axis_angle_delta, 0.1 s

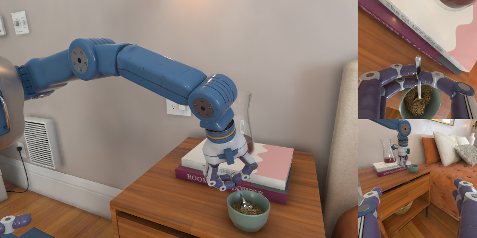R 539 -138 121, 65 74 -13, 75 -66 1, 126, tips 0 -75 146, 12 74 147, -12 74 147. L 733 240 58, 9 34 -93, 85 47 26, 0, tips 0 10 129, 12 -9 129, -12 -5 130. Camera 844 -239 361, -44 85 -28, 89 44 -4

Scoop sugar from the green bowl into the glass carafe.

right position: 0.0 0.0 0.0; rotation: 0.37 -0.31 0.88 0.1
left position: -0.1 0.1 -0.3; rotation: -0.97 0.07 0.23 7.7; thumb: 0.0 -0.2 -0.2; index: 0.0 0.0 0.0; middle: 0.0 0.1 -0.1
